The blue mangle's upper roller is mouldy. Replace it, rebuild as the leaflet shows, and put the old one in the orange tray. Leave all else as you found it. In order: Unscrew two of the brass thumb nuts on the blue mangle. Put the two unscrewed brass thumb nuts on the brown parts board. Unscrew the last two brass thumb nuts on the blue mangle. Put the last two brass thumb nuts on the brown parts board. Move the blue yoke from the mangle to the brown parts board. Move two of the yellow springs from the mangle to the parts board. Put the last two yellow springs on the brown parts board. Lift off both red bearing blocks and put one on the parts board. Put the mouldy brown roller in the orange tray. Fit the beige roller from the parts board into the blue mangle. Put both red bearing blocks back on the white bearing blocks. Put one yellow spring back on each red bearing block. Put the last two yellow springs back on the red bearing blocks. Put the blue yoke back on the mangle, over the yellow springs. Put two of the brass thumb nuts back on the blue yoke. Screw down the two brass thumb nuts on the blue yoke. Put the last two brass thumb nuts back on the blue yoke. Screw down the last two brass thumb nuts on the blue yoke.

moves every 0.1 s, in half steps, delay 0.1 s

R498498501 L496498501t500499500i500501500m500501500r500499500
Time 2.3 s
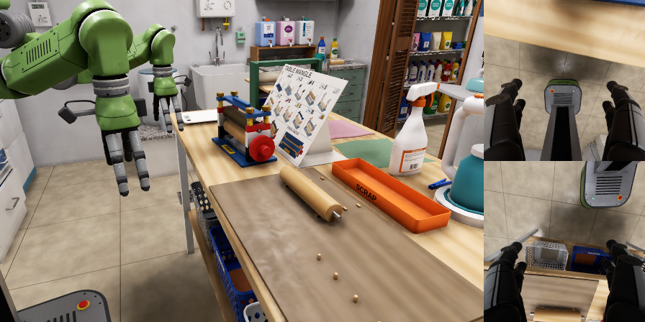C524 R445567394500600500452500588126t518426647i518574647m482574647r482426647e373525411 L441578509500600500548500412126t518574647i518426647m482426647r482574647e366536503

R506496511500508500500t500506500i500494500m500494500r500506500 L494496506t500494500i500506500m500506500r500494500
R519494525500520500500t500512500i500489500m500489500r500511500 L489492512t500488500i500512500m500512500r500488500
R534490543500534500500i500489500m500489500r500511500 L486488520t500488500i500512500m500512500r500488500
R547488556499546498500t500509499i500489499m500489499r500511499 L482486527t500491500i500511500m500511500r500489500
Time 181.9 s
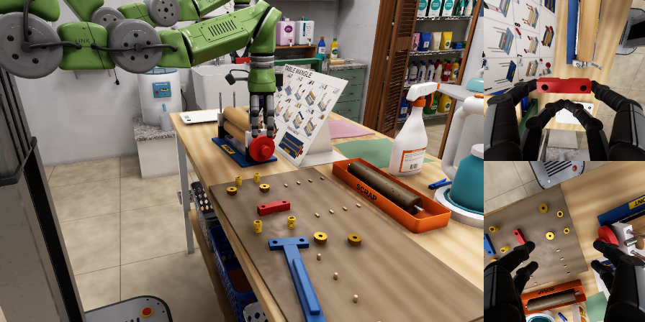C524 R514567455499600501505499600090t519447647i518553647m482553647r482446647e448512417 L502535566500600500409500459074t518544646i518454647m482495647r482505647e439494526

R514552414500572500500
R514554414499572498500
R516554412497572499500
R514554412497572499500
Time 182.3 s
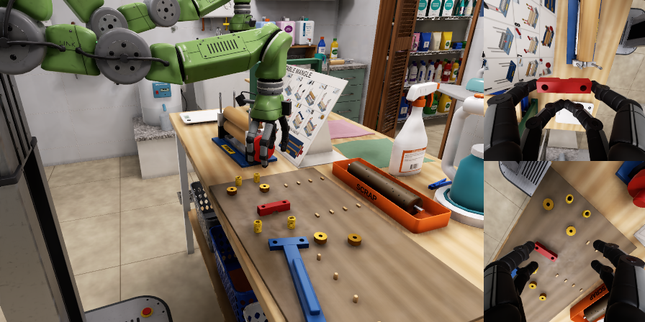C524 R518579436499600501556500583090t519447647i518553647m482553647r482446647e446516410 L502535566500600500409500459074t518544646i518454647m482495647r482505647e439494526

R513550417499568498500
R511548424499564498500
R508536440499550498500
R507524459497534499500
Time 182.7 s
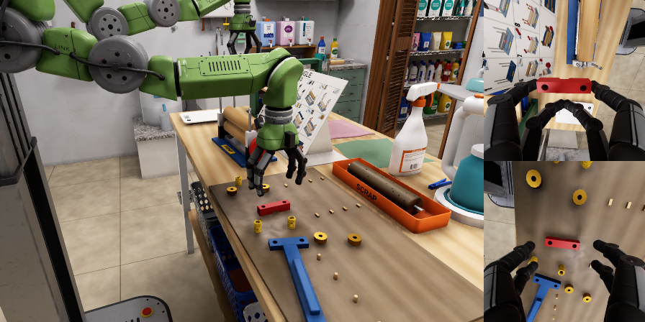C524 R521590419499600501589500546090t519447647i518553647m482553647r482446647e446519406 L502535565500600500409500459074t518544646i518454647m482495647r482505647e439494526

R503512480498518501500
Re500536500
R497498499
Re496530499
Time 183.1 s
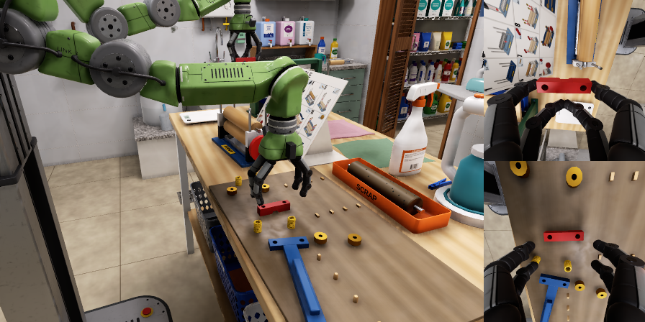C524 R522592415499600500594501535090t519447647i518553647m482553647r482446647e447520405 L502535565500600500409500459074t518544646i518454647m482495647r482505647e439494526

Re496526499
hold
hold
hold
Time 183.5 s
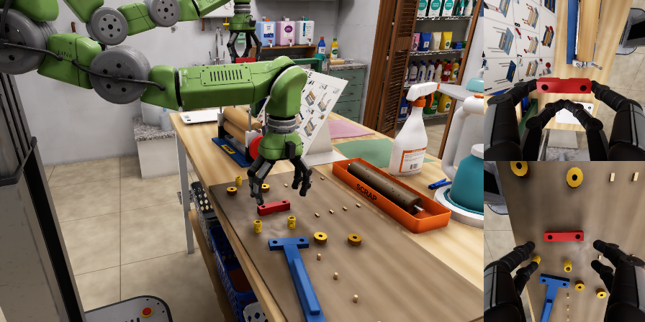C524 R522592415499600500594501535090t519447647i518553647m482553647r482446647e446523404 L502535565500600500409500459074t518544646i518454647m482495647r482505647e439494526

hold
R498498501
R496498501
R496500501
R498500501
hold
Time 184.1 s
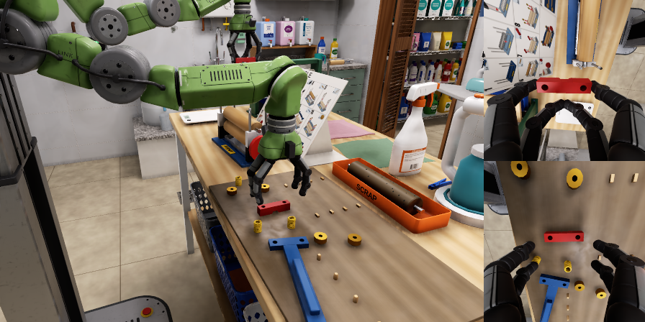C524 R522592416499600500594501535090t519447647i518553647m482553647r482446647e446523405 L502535565500600500409500459074t518544646i518454647m482495647r482505647e439494526

hold
R496526499501500497500
R496552499501502497500
R496556499
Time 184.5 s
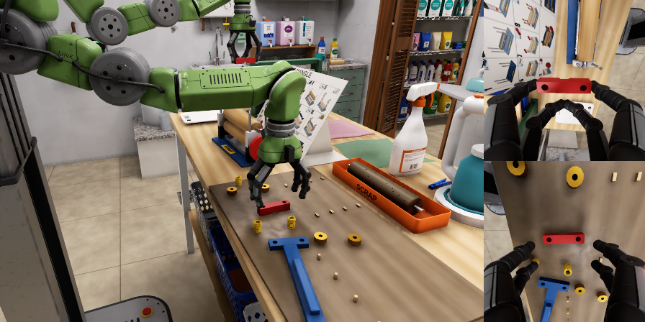C524 R522596416500600500594500535090t519447647i518553647m482553647r482446647e446524405 L502535565500600500409500459074t518544646i518454647m482495647r482505647e439494526

R497544499
R497526499499500498500
hold
hold
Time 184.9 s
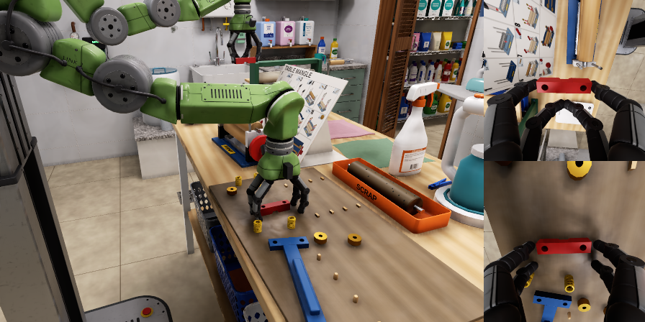C524 R522604416500600500594500535090t519447647i518553647m482553647r482446647e446528405 L503535565500600500409500459074t518544646i518454647m482495647r482505647e439494526

Rt499504500i500498500m500498500r500502500
Rt499506500i500496500m500496500r500504500
hold
Ri500495500m500495500r500504500
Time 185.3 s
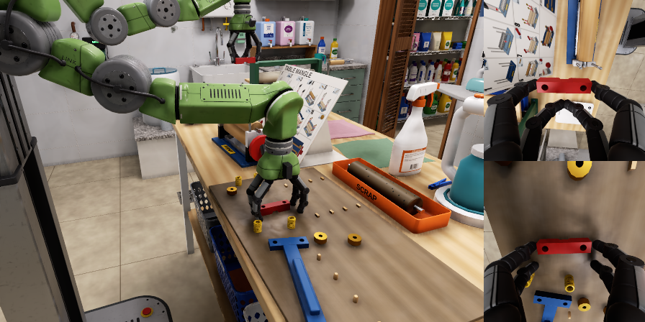C524 R522604416501600500594499535084t518451647i518551647m482551647r482449647e446528405 L502535565500600500409500459074t518544646i518454647m482495647r482505647e439494526

Ri500495500m500495500r500504500
Ri500495500m500495500r500504500
Rt500501500i500495500m500495500r500505500
Rt500499500i500501500m500495500r500505500
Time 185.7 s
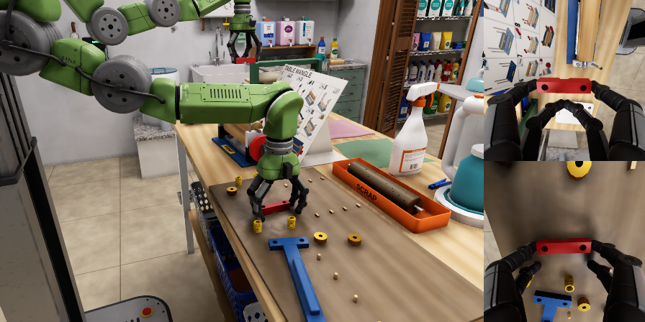C524 R522604416501600500594499535078t518452647i518547647m482546647r482453647e446528405 L502535565500600500409500459074t518544646i518454647m482495647r482505647e439494526

Rt500498500i500501500m500495500r500505500
Rm500495500r500505500
Rm500495500r500505500
Rm500495500r500505500
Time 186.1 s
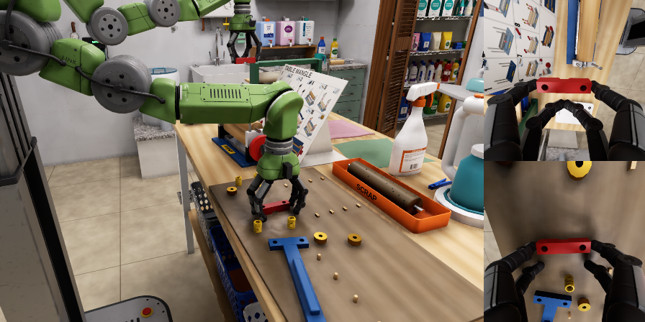C524 R522604416501600500594499535080t518450647i518547647m482540647r482458647e446528405 L502535565500600500409500459074t518544646i518454647m482495647r482505647e439494526

Rm500495500r500505500
Rm500495500r500505500
Rm500495500r500505500
Rm500495500r500505500
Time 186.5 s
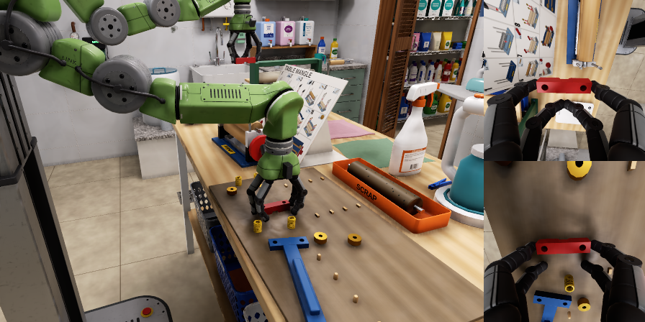C524 R522604416501600500594499535081t518450647i518547647m482535647r482464647e446528405 L502535565500600500409500459074t518544646i518454647m482495647r482505647e439494526

Rm500495500r500505500
Rm500495500r500505500
Rm500495500r500505500
Rm500495500r500505500
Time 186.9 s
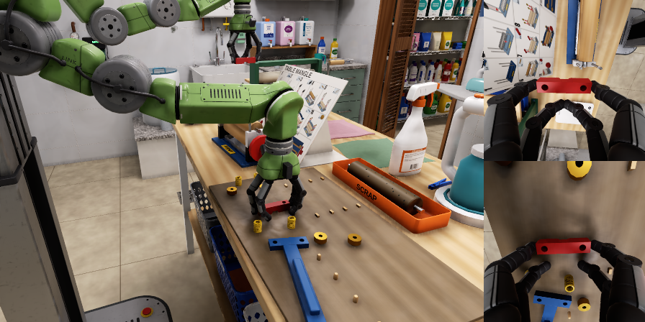C524 R522604416501600500594499535081t518450647i518547647m482529647r482469647e446528405 L502535565500600500409500459074t518544646i518454647m482495647r482505647e439494526

Rm500494500r500506500
Rm500495500r500506500
Rm500495500r500506500
Rm500494500r500506500
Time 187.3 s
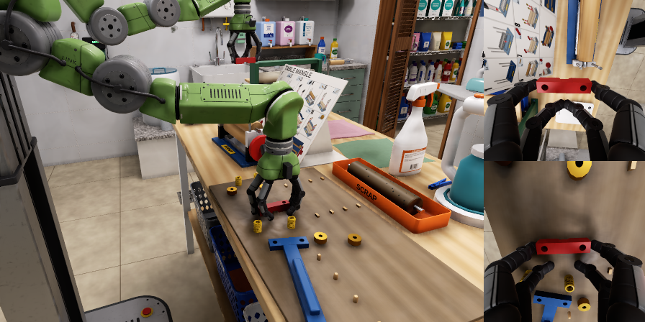C524 R522604416501600500594499535081t518450647i518547647m482523647r482476647e446528405 L502535565500600500409500459074t518544646i518454647m482495647r482505647e439494526

Rm500495500r500506500
Rm500494500r500506500
Rm500494500r500506500
Rm500494500r500506500
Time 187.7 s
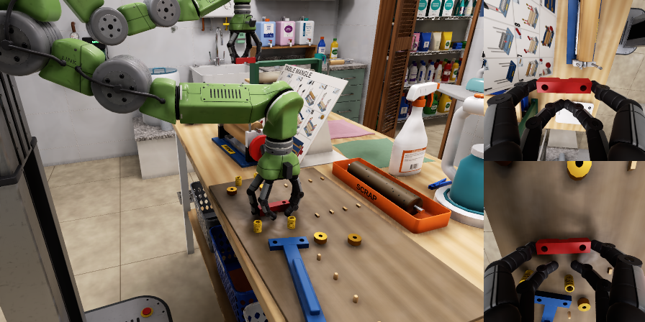C524 R522604416501600500594499535081t518450647i518547647m482517647r482482647e446528405 L502535565500600500409500459074t518544646i518454647m482495647r482505647e439494526

Rm500494500r500506500
Rm500494500r500506500
Rm500494500r500506500
Rm500494500r500506500
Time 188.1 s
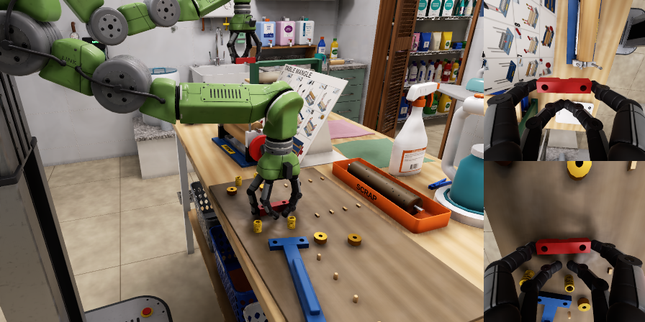C524 R522604416501600500594499535081t518450647i518547647m482510647r482489647e446528405 L502535565500600500409500459074t518544646i518454647m482495647r482505647e439494526

Rm500495500r500506500
Rt500510499i500489499m500491495r500510495
Rt500504499i500498500m500497499r500503499
Rt500501500
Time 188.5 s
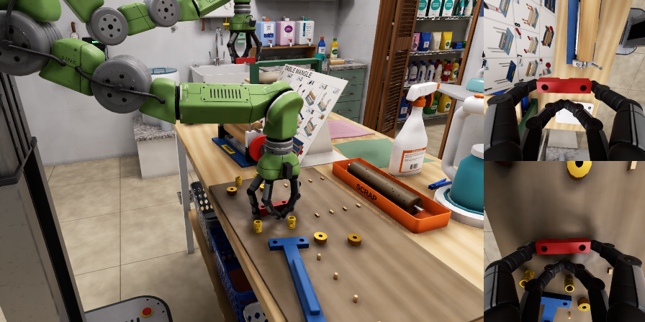C524 R522604416501600500594499535076t518453647i518545646m482506647r482494647e446528405 L502535565500600500409500459074t518544646i518454647m482495647r482505647e439494526

Rt500507500i500489500m500489496r500511496
Rt500515499i500477497m500479489r500521489
R498498501t500521498i500469495m500473484r500528484 L495502498
R498486501 L485516493
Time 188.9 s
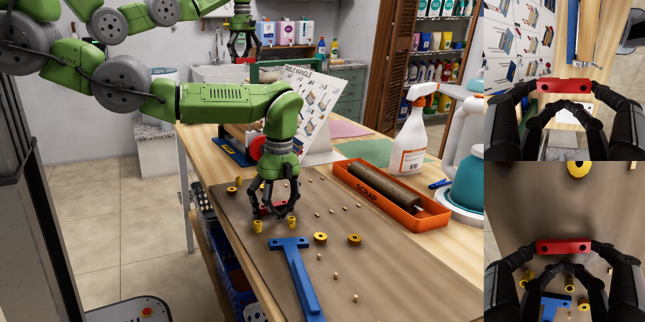C524 R522604416501600500594499535075t518454647i518544647m482505647r482495647e446528405 L502535565500600500409500459074t518544646i518454647m482495647r482505647e439494526

R498472501t500521497i500469494m500473484r500528484 L474532486
R496456508r500527484 L459550479
R495444521 L450562473
R493438551500498500500 L448566472
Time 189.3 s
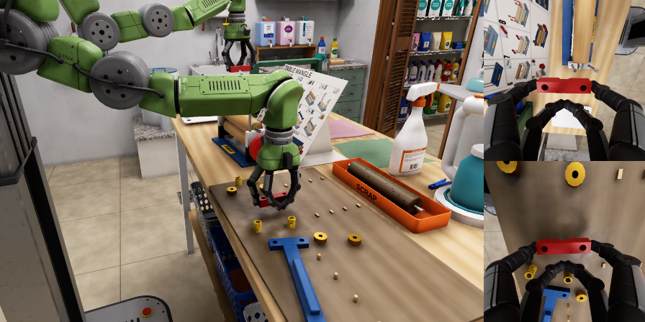C524 R522597417501600500594499534074t518454646i518544647m482505647r482495647e445526405 L496544562500600500409500459074t518544646i518454647m482495647r482505647e434501523

R491440575 L453560474
R491444588501498502500 L466546480e470532481
R492446592501498502500 L477532489
R493446594501496502500 L488516496
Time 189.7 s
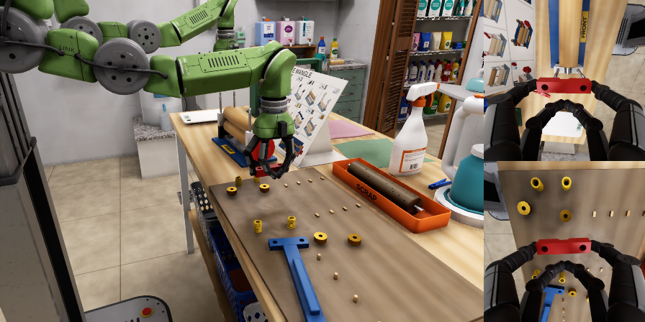C524 R520584434501600500593499536074t518454646i518544647m482505647r482495647e446520408 L488555557500600501409500459074t518544646i518454647m482495647r482505647e425513518

R492446592e520486533 L495508498e500502500
R491444590502498499500e523484534 Le503496501
R491446588e524476538
R491444590502498499500e526470544
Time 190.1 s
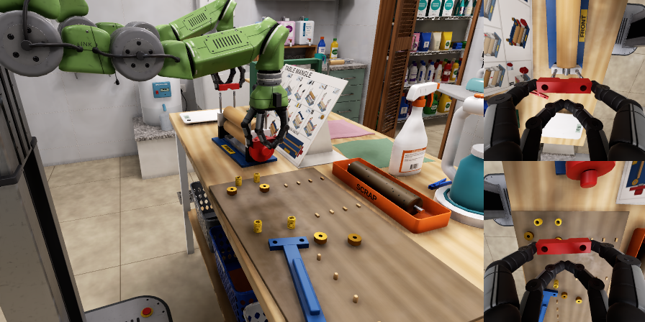C524 R519573454501600500593499538074t518454646i518544647m482505647r482495647e449515415 L487557557500600500409500459074t518544646i518454647m482495647r482505647e424514517

R489446589501496502500 L497498497
R491444590
R491446590502498499500
R491452588502498499500
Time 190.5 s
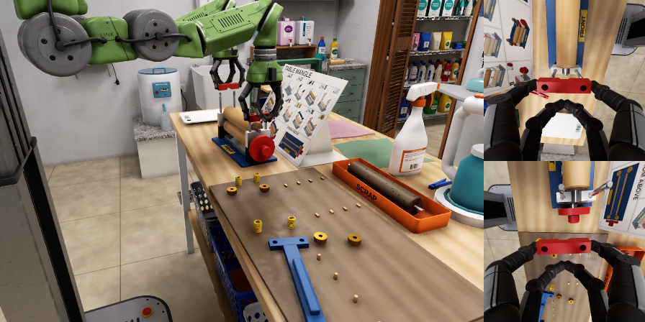C524 R517562473501600499592500539074t518454646i518544647m482505647r482495647e455508425 L487557557500600500409500459074t518544646i518454647m482495647r482505647e424513517

R491460582502496499500
R493480564
R494498542e514498529
R496504518e510508516 Le503500503
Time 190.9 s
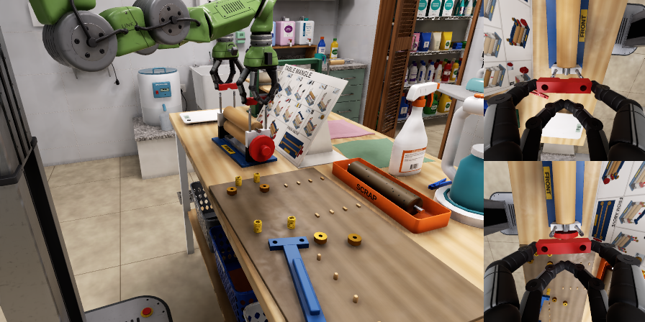C524 R515556490501600500591500541074t518454646i518544647m482505647r482495647e459501436 L487557557500600500409500459074t518544646i518454647m482495647r482505647e424513517

Re504506505
hold
hold
hold
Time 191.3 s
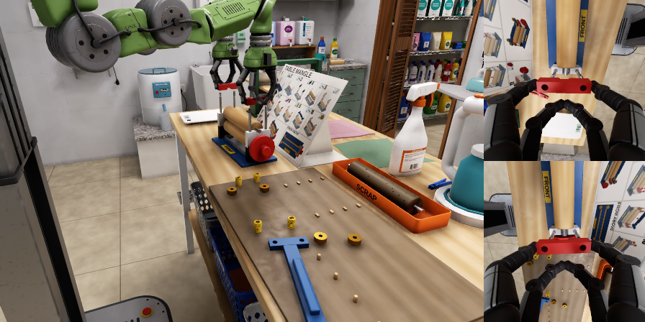C524 R515556491501600500591499541074t518454646i518544647m482505647r482495647e459502437 L487557557500600500409500459074t518544646i518454647m482495647r482505647e424513517

hold
hold
R499500496
hold
hold
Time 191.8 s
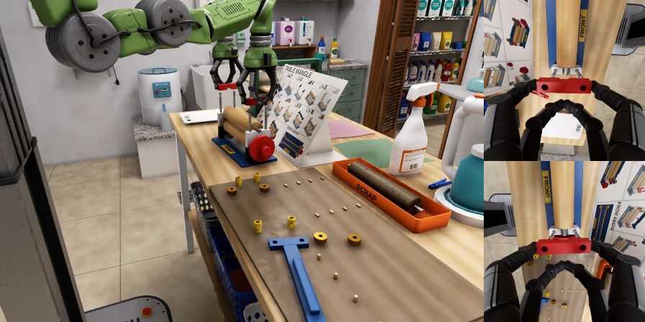C524 R515556491501600500591499541074t518454646i518544647m482505647r482495647e459502437 L487557557500600500409500459074t518544646i518454647m482495647r482505647e424514517

hold
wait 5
R499500498501500502500 L494500496
R502502499 L489502493497498499500
R502504499 L492502494
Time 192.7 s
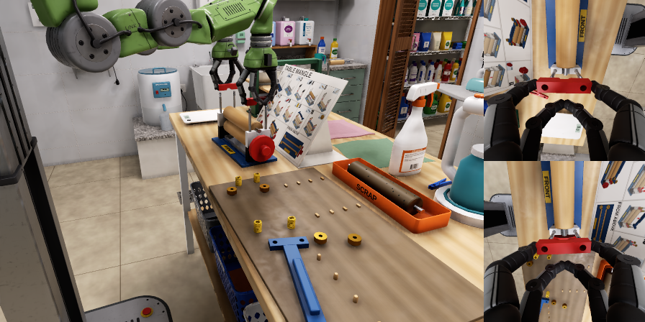C524 R515557491500600500591500541074t518454646i518544647m482505647r482495647e460502437 L486557557500600500409500459074t518544646i518454647m482495647r482505647e423514517

R499504498 L495502498
R497506497 L497504499
R497508497 L499508496
R497516499 L499516496
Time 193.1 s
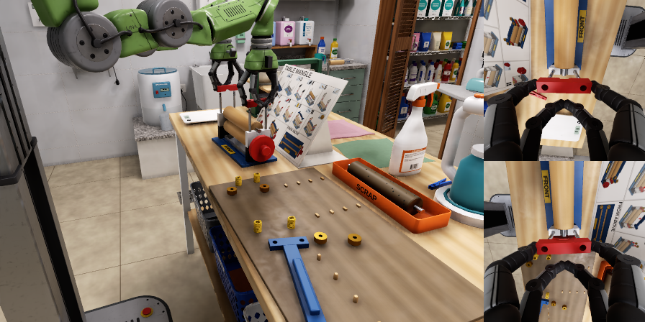C524 R516558491500600500591500541074t518454646i518544647m482505647r482495647e460502438 L486558557500600499409500458074t518544646i518454647m482495647r482505647e422515517

R499526498 L499524496
R499532496 L497530499
R499534496 L497534499
R497534497 L497534499
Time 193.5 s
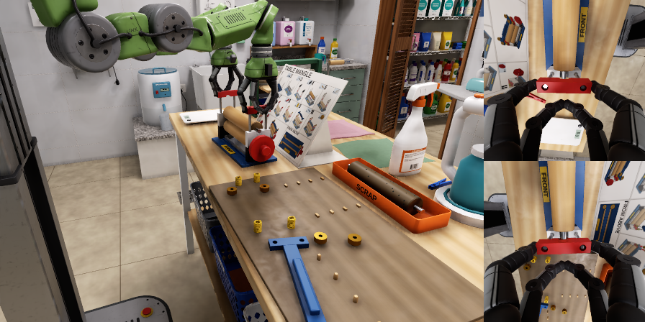C524 R516564491500600500591500541074t518454646i518544647m482505647r482495647e460505438 L486564556500600499409500458074t518544646i518454647m482495647r482505647e422518516

R497534499 L499534496
R497534499 L499534496
R497534497 L499534496
R499534496 L497532499
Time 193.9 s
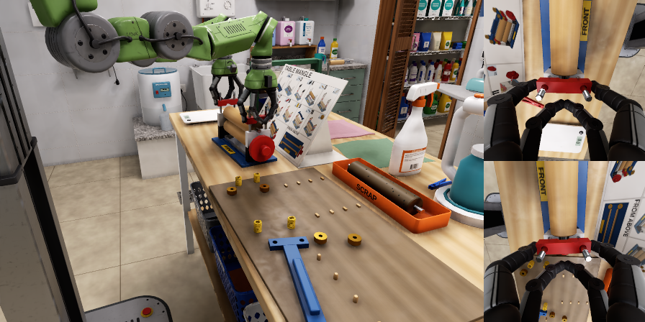C524 R516572492500600500591500541074t518454646i518544647m482505647r482495647e460508437 L486572556500600499409500458074t518544646i518454647m482495647r482505647e421522516

R499532496 L497528499
R499516498 L499516498
L499504496
hold
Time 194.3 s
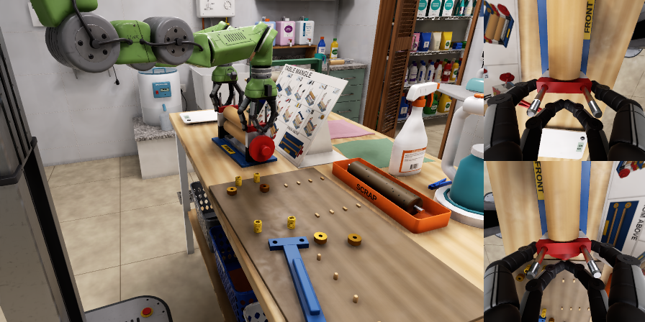C524 R516577491500600500591500541074t518454646i518544647m482505647r482495647e460511437 L486577556500600499409500458074t518544646i518454647m482495647r482505647e421525516

R497498497
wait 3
L497498499
hold
hold
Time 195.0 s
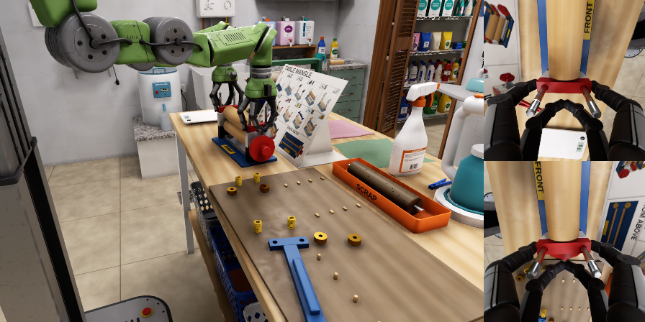C524 R516577491500600500591500541074t518454646i518544647m482505647r482495647e460511437 L486577556500600499409500458074t518544646i518454647m482495647r482505647e421525516

hold
Rt500510499i500484498m500485493r500514493 Lt500490500i500516499m500515493r500485493
Rt500501500i500500501m500499500r500501500 Lt500501500i500500501m500501500r500499500
Rt500499500i500501500m500501500r500499500 Li500499500m500499500r500501500
Rt500499500i500501500m500502500r500499500 Lt500501500i500498500m500499500r500501500
Rt500498500i500501500m500502499r500499499 Lt500502500i500498500m500498499r500502499
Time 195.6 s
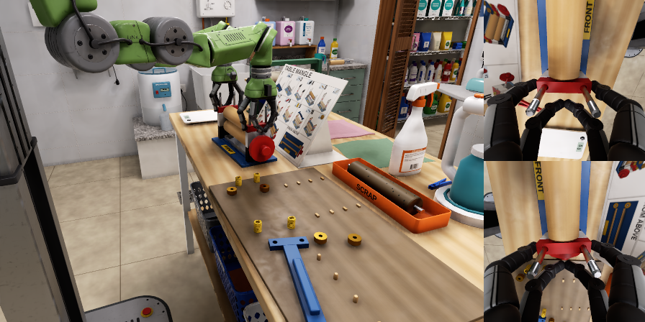C524 R516577491500600500591500541077t518453646i518546647m482507647r482494647e460511437 L486577556500600499409500458077t518546646i518453647m482494648r482507648e421525516

Rt500497500i500502500m500502499r500498499 Lt500503500i500498500m500498499r500502499
Rt500491500i500508500m500512500r500488500 Lt500508500i500492500m500489499r500511499
Rt500487500i500513500m500522500r500477500 Lt500512500i500488499m500479499r500522499
Rt500485500i500516500m500532500r500468500 Lt500516500i500483500m500469500r500531500
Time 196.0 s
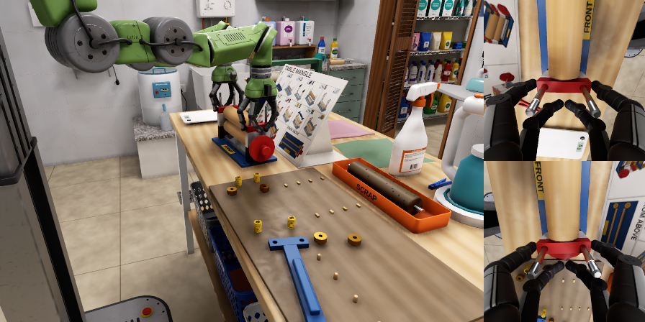C524 R516577491500600500591500541084t518449646i518549647m482510647r482491647e460511437 L486577556500600499409500458084t518549646i518449647m482491647r482510647e421525516

Rt500491500i500511500m500531500r500469500 Lt500511500i500488500m500469500r500531500
Rt501497500i500504499m500526499r500473499 Lt500504500i500495500m500473500r500527500
Rt501502500i500498499 Lt500498500i500502500m500482499
Rt500504500i500496499 Lt500496500i500504500
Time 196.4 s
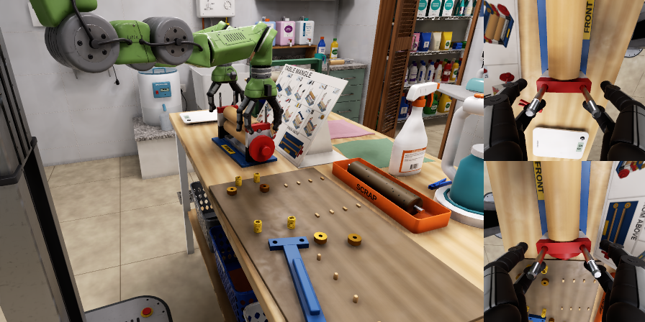C524 R516577491500600500591500541112t518435646i518563647m482544647r482456647e460511437 L486577556500600499409500458114t518564647i518434647m482457647r482543647e421525516

Rt500505500i500496500 Lt500496500i500504500
R499492496t500505500i500496500r500499500 L499492496t500496500i500504500
R499482496t500504500i500496500 L499480496t500496500i500504500
R497470499t500504500i500495500 L497470497t500496500i500505500
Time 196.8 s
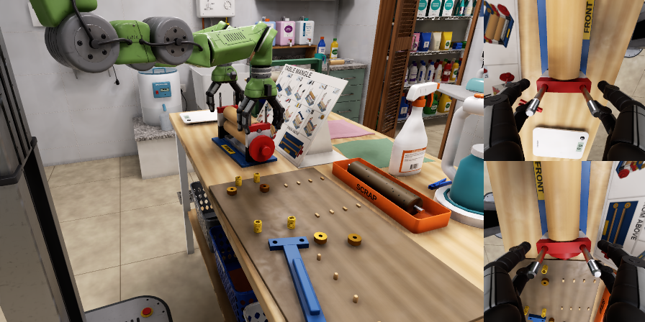C524 R516577491500600500591500541102t518441647i518559646m482552646r482448646e460511437 L486577556500600499409500458104t518559647i518439647m482448647r482552647e421525516

R497464499t500505500i500495500 L497464499t500495500i500505500
R497458499 L497456499t500496500i500505500
R499452496 L499446498i500505500
R498444494 L501436491500504500500
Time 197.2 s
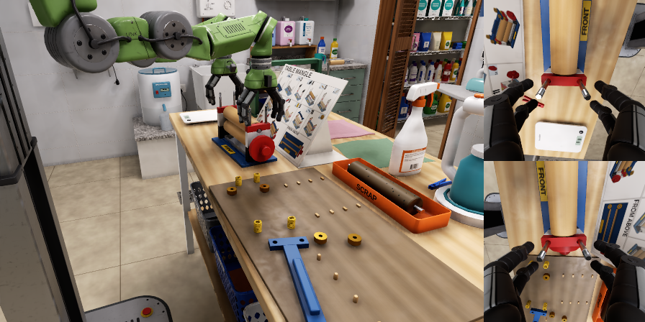C524 R516570492500600501591499541091t518446646i518554646m482552646r482448646e460508437 L486569556501600499409500458093t518554647i518444647m482448646r482552647e421522516

R500438494e505476502 L503428480500510500500
R502444476500492500500t500504500i500494500m500493500r500506500 L509440461500522500500t500496500i500504500m500506500r500495500
R509460446500480500500t500510500i500488500m500488500r500512500 L517468435500536500500t500491500i500509500m500512500r500490500
R511480424500472500500t500510500i500487500m500487500r500513500 L522490418500546500500t500490500i500511500m500512500r500489500
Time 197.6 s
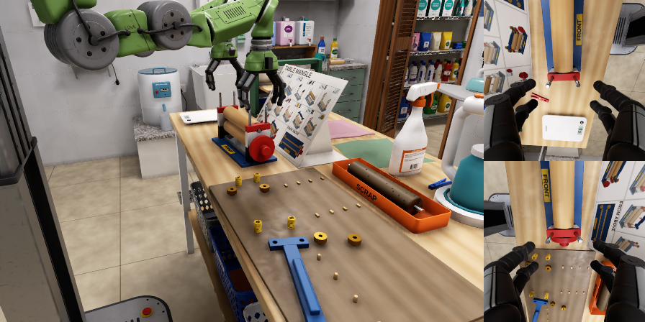C524 R516557490501600501590499543088t518448646i518552646m482551646r482448646e459503436 L487556553501600499406501466088t518552647i518448647m482448646r482552647e422514515

R514490414500470500500t500509500i500487500m500487500r500513500 L524496413500548500500t500491500i500511500m500512500r500489500
R516498414499468503500t500506500i500488500m500488500r500512500 L524498413500548500500t500494500i500511500m500512500r500488500
R516500414498468501500t500505500i500488500m500488500r500512500 L525500415500548500500t500495500i500512500m500512500r500488500
R515500416498468501500t500507500i500488500m500488500r500512500 L526500417500548500500t500494500i500512500m500512500r500488500
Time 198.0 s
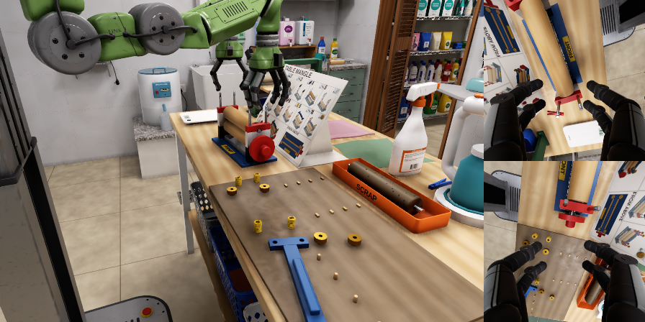C524 R519555473500600501579499562062t518459646i518537646m482536646r482463646e458505427 L492555535501600499400501501065t518541647i518460647m482463647r482539647e423513508

R513498417498468501500t500511500i500488500m500489500r500511500 L524498417500548500500t500490500i500512500m500512500r500488500
R513498417498468501500t500512500i500495500m500496500r500505500e499516468 L521498416500548500500t500488500i500511500m500505500r500494500
R512498415497468499500t500512500i500496500m500496500r500504500e500520470 L521498416499548498500t500488500i500506500m500505500r500494500e513490472
R512500415498468501500t500502499i500496499m500496499r500504499 L523498415497548499500t500498499i500503499m500503499r500496499e516486473
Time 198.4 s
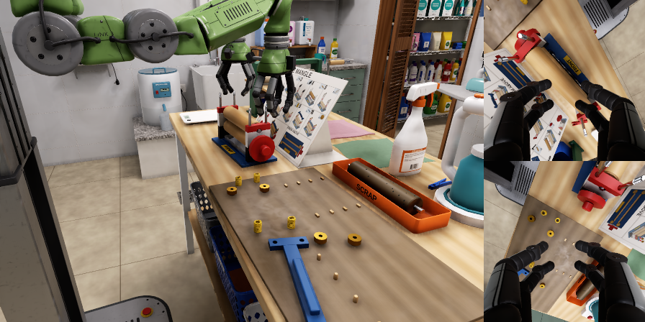C524 R523555455500600501561499579038t518470647i518524646m482524646r482476646e456508419 L498555517500600500407500536041t518531647i518474647m482476647r482525647e425513501

R514500414498468501500t500506498i500486496m500486496r500514496 L524496417498548501500t500494498i500512496m500513496r500486496
R515500416498468501500t500503500i500499500m500499500r500501500 L524498417500548500500t500496500i500502500m500501500r500498500
R514498419498468501500t500507499i500494499m500494499r500506499 L524498417499548498500t500492499i500509498m500507498r500492498
R513498417498468501500t500499501i500506502m500506502r500494502 L522498418499548498500t500501501i500495502m500495502r500505502
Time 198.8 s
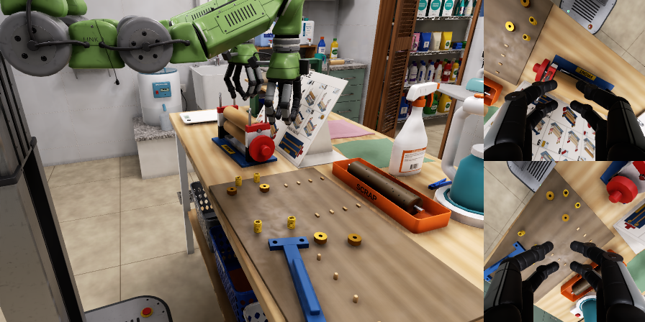C524 R526555436500600501540499592022t518477645i518516644m482515644r482484644e456511412 L504555499499600500426500567024t518523645i518483645m482483644r482517645e429510495

R513500417499468498500t500500501 L522498418499548498500t500500501i500496501r500504501
R513512421499470498500 L522502418499548498500
R510534426498472501500m500503501 L522508418499548498500
R509556442498476501500 L520528425497542499500
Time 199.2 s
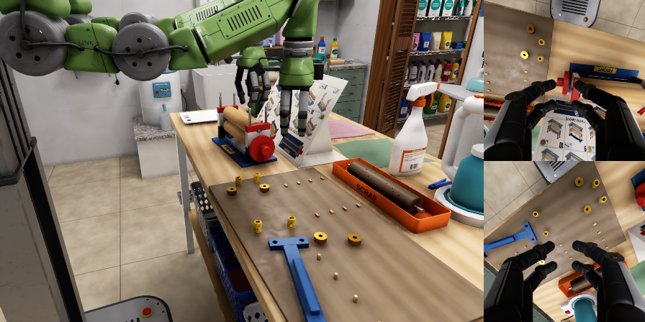C524 R530556419500600501517499598026t518478647i518521646m482520646r482479646e456514407 L509555481500600500455500589027t518522647i518479646m482479646r482521646e434508488

R505574460497484499500e504528492 L517560439498536501500e519514474
R503584473499490498500e494514496 L512586456499528498500e514526480
R501586478499490498500 L507596466499522498500
R499582479499490496500 L505598471499518498500
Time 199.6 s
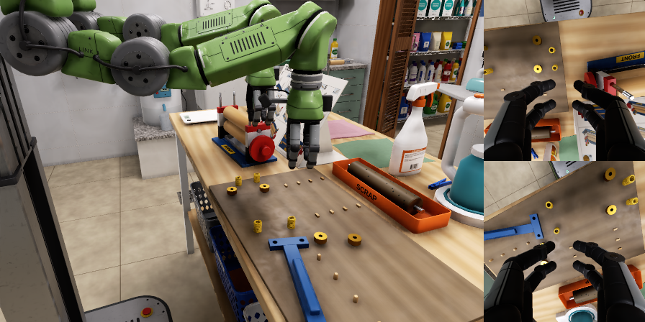C524 R532571408499600500504500600027t518479647i518521646m482522646r482479646e456520403 L514567467499600500481499598027t518521647i518478647m482479646r482521647e439510482

R500576481499492496500 L505594473499516496500
R501564485499494498500 L505580479499512496500
R500546489499496498500 L503560484499508496500
R498524494499498498500 L500534494499506498500
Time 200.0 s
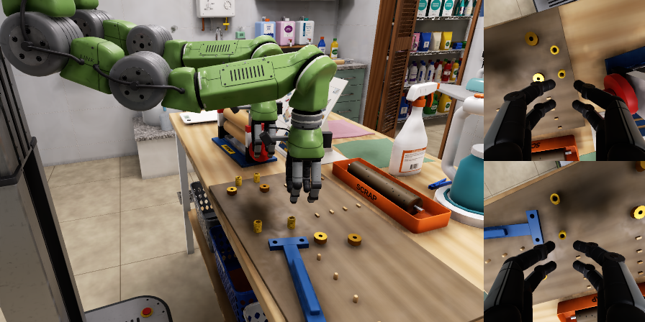C524 R533588404499600500497500600027t518479647i518521646m482522646r482479646e456526402 L516587460499600501494499600027t518521647i518478647m482479646r482521647e441516479

R496508499 L496514501
L497500503
hold
hold
